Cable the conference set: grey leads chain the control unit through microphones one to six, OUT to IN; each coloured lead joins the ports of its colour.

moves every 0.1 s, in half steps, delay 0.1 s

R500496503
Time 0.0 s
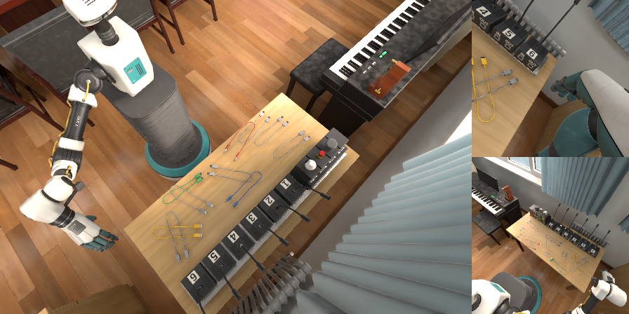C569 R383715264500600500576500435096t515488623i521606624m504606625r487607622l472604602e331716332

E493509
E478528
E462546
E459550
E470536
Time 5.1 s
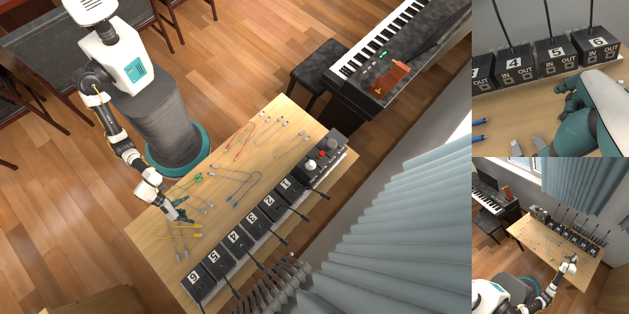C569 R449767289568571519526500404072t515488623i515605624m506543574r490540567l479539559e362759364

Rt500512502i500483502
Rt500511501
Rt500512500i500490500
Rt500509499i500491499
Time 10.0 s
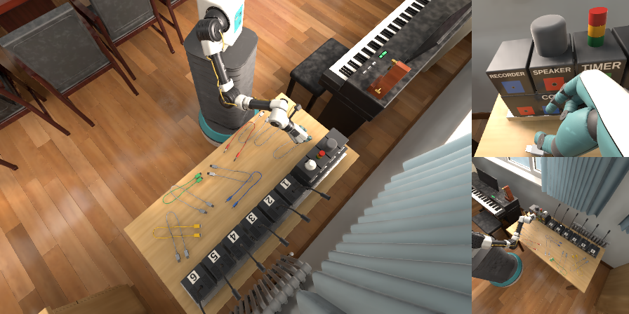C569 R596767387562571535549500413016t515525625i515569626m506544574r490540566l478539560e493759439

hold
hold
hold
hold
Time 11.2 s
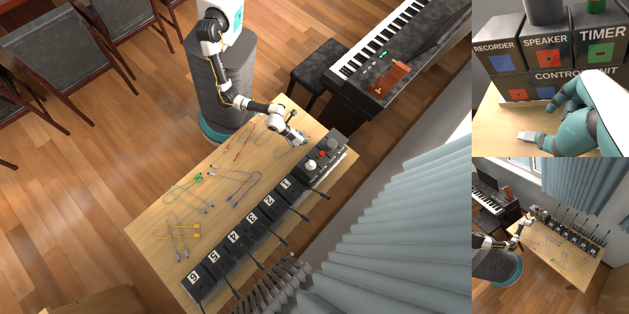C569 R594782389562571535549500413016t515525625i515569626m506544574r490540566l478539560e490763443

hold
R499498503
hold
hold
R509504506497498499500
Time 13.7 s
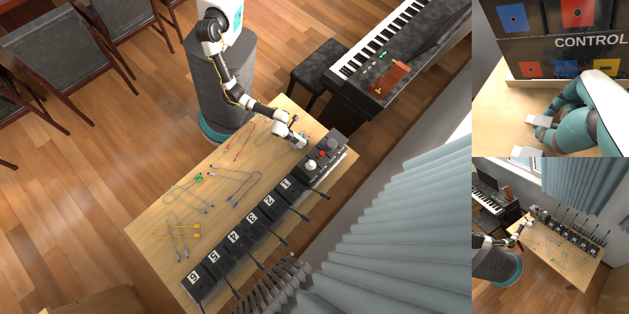C569 R603796393558571540558499418004t517533625i519560626m506544572r490540564l479539558e498761446

R498496501t501527489i501474488m500500497r500500497l501501497
R497484502m500500497r500500497
R488468504498502501500m500500497r500500497l500500498
R461450500500516500500t503523491i501477490m500500497r500500497l500500498
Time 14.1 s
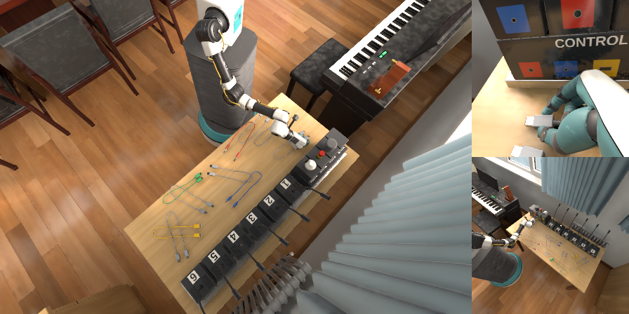C569 R602794393558571540557499418003t513534624i518560626m506544568r490540561l479540555e497761446

R428444494500532500500t503516495i500484494m500500497l500500498
R394456488500546500500t503512496i496487495m500500497r500501497l500501498
R381472482500554500500t507514496i495485494m500500497l500501498
R374484480500560500500t507518494i502481493m500501498
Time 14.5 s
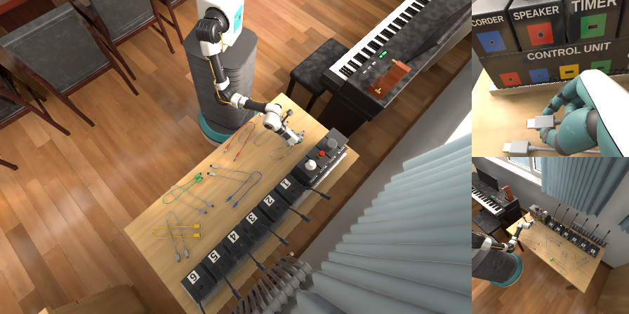C569 R585786390566571524534499406004t512533624i516560626m506544564r490541557l478541552e481767450

R376486479499562498500t504521493i503479492r500501499l500501499
R376488479499562498500t503524491i503477490m500501499
R378488477499562498500t503526490i503475489r500502499
R383488474500562500500t503527489i505473488
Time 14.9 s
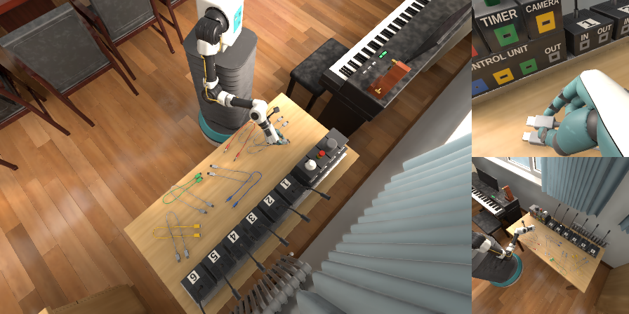C569 R562784384571571496495499400004t513533624i516560626m506545563r490542556l478542551e463769455

R391488466500562500500
R417490446500562500500t503527490r499501500
R446494421500562500500
R487496400500556500500
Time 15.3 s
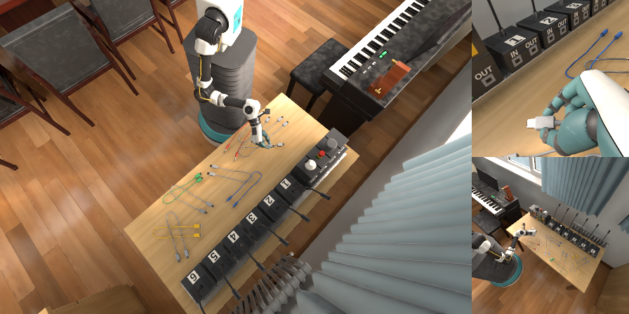C569 R545783374564570469456500410004t509534624i517559626m506545563r490543556l478542551e459768452

R517498387500550500500
R537502385500542500500
R543508390500536500500
R548512411500524500500
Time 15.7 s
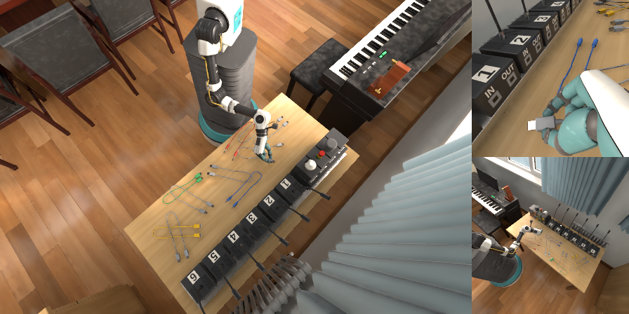C569 R549784352553570452433500426003t508534624i517559626m506545563r490543556l478542551e479765443

R547514434501514502500
R538510459
R526504475500502500500
R512498489
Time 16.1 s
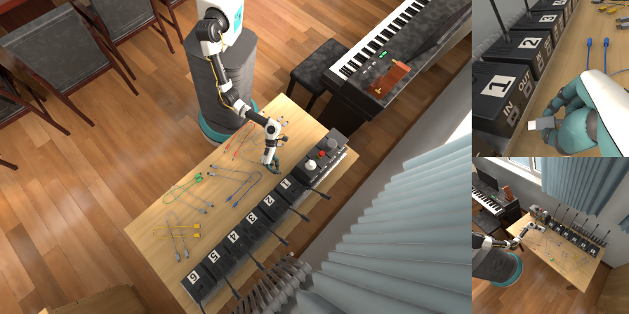C569 R556786342549571449428500430003t508534624i517559626m506545563r490543556l478542551e493759439

Rt507519494i502481492
Rt506512497i501487496
hold
Rt504513496
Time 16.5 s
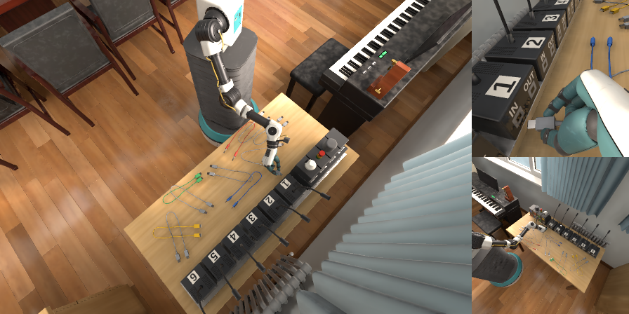C569 R557786341549570449428500430005t510533624i516560626m506545563r490543556l478542551e494759439

Ri502486495
hold
R501496502502504499500
R501496502503508498500
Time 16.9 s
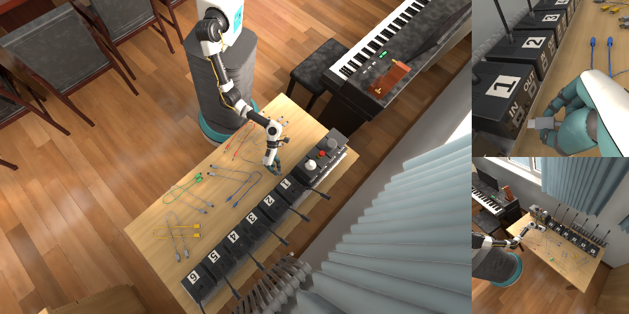C569 R557786341549570449428500431005t510532624i516559626m506545562r490543556l478542551e494759439

R502494499508516494500t502514496
R503494498512522492500
R505492497514526488500
R504496499514526488500
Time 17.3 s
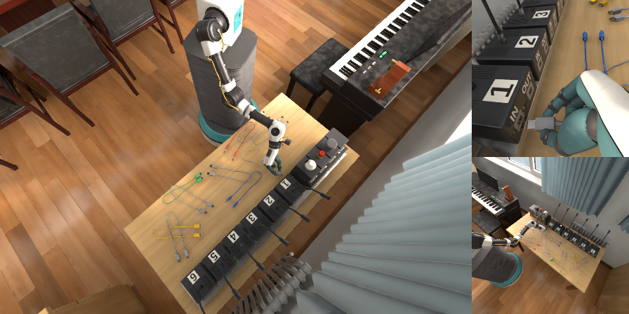C569 R558786340546572447420508441005t509532624i516559626m506545562r490543556l478542551e500756437

R502494499510520490500
R500494500507514495500
R500494500503506498500
hold
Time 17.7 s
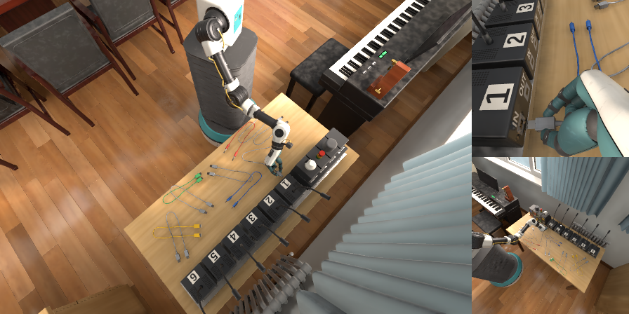C569 R558786340544572447415515450005t509532624i516559626m506545562r490543556l478542551e504753436

hold
hold
R501494502500504500500
R503494501500508500500
R504494499500508500500
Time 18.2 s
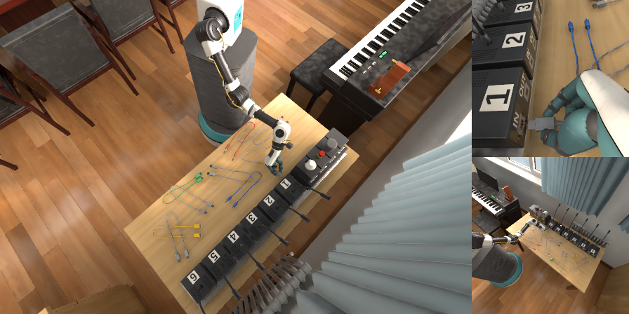C569 R559786339543572446414515452005t509532624i516559626m506545562r490543556l478542551e505752436

R505496497499508498500
R507496495
R505496494
R505496497
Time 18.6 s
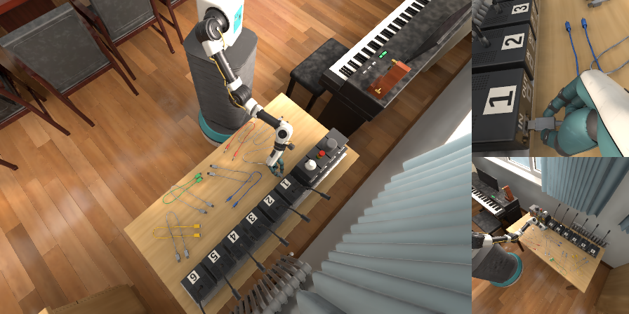C569 R560786338541572444412516455005t509532624i516559626m506545562r490543556l478542551e508750435

R505494497
hold
hold
Rt505516495i503484494
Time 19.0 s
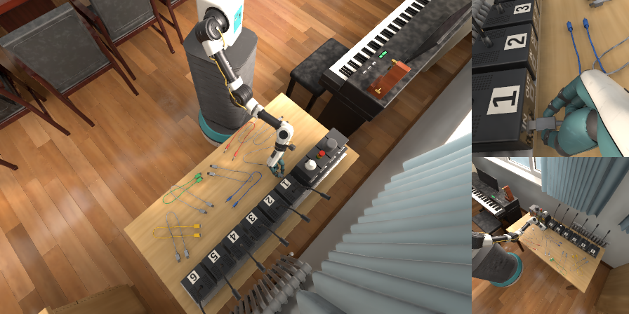C569 R560786337541572444412516455005t508533624i516559626m506545562r490543556l478542551e509749435

Rt505519494i503482493
Rt505521493i503479491
Rt505525491i503476489
R503496501502504499500t507528489i505473487
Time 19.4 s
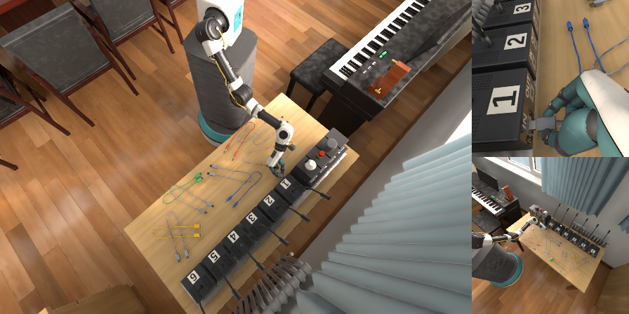C569 R560786337541572444412516455004t507533624i516559626m506545562r490543556l478542551e509749435

R504496502503510498500
R506496501504514495500
R507496500504514495500i505473487
R509496496504512495500
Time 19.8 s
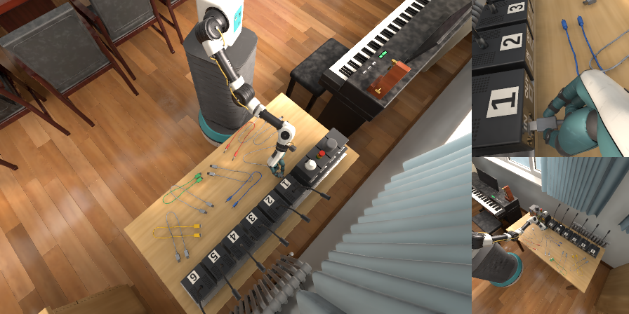C569 R561786337538573443409518462002t505535623i516559625m506545562r490543556l478542551e512746434

R513494494504512495500
R516496491503512493500
R518494490504514492500t512524491
R518496490504514492500
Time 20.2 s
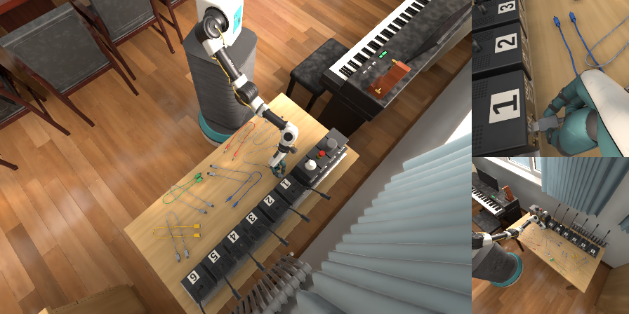C569 R562785336536573442407522471001t504536622i516560626m506545563r490543556l478542551e517740432

R516496491504512492500
R514496493503510493500
R511494495501508494500
R511494498499506496500
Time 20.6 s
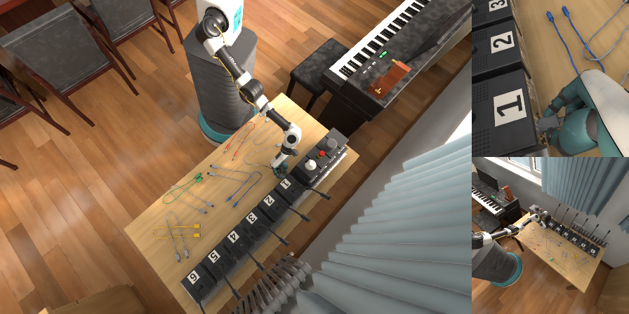C569 R563785335534573441406526479001t503537622i516560626m506545563r490543556l478542551e522733430

Rt514523492i505471486
hold
hold
Rt515521493
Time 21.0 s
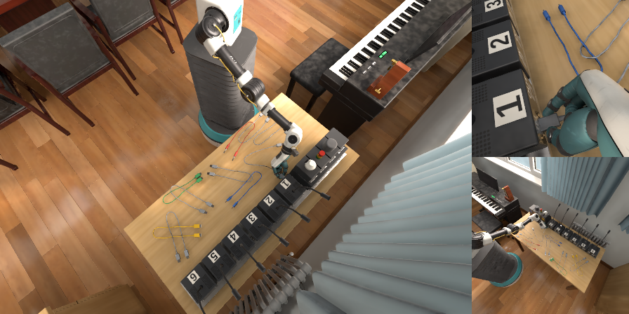C569 R563785335533573441406527480000t503538622i518560626m506545563r490543556l478542551e523732430

Rt509513497i501482493
R502494499499500498500t502502500i500497499
R498496501500500500500t500498500i500501500
R497498502t501496500i501502500
R495492506t503491501i500506500m500499502r500499501l500499501
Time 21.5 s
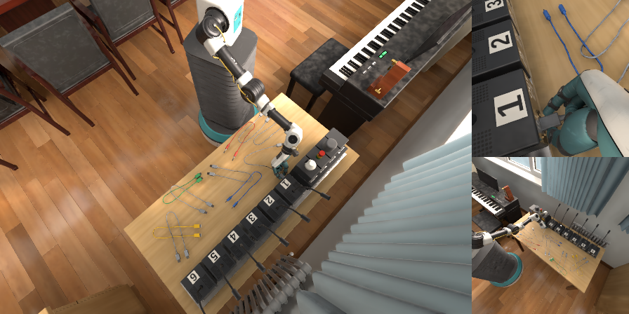C569 R564785335533573441406527480003t502536622i518563626m506545563r490543556l478542551e523733430

R487476513t508488502i498508499m500499506r500500503l500500503
R479460522t509491502i498505499m500498507r500499504l500499504
R471452532498496501500t509494502m500499507r501497505l501497504
R468452539498492501500t506498501i499499500m500500505r500498505l501498504
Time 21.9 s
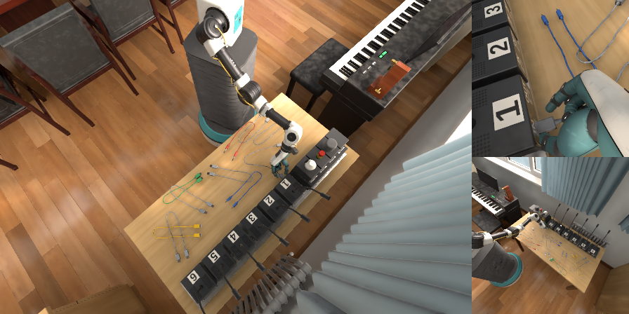C569 R560780338533573441406526480017t512525624i516570625m506543570r490541561l478540555e516741432

R466454543498490501500m500501504r500499505l501499504
R471464546498474504500t501501500l501500502
R479480551496454508500r500500502l500500502
R485496552493438507500l500500501
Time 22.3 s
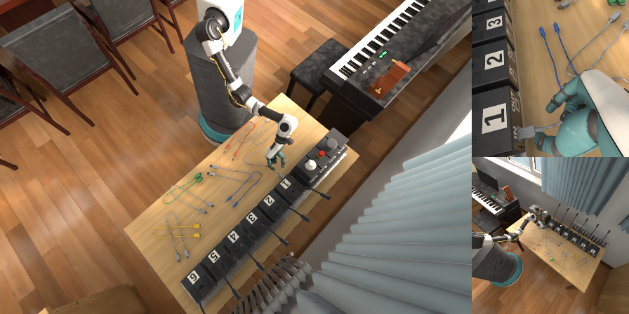C569 R555774346541574446410524464017t515525624i515569626m506544574r490540565l479539559e504753436

R490500548492434506500
R491500547492432506500
R495498545490432507500
R496498547489432505500
